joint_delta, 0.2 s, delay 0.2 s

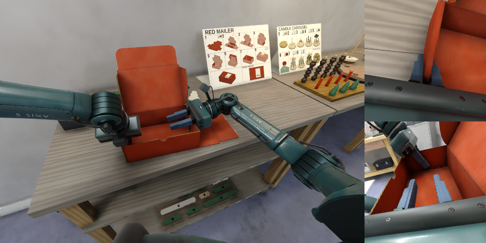R joints 41 37 -37 81 -53 71 -78, 507 -101 68, -2 99 -17, 100 2 2, 34. L joints 111 20 -120 105 -105 61 -90, 503 56 32, 45 0 -89, -2 -100 -1, 9. Torso joints 270. Base. Camera 109 -23 408, 74 -21 -64, -28 -96 0

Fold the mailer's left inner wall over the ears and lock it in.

R487489501481509508481501 L488495498491496493497499 B500500500
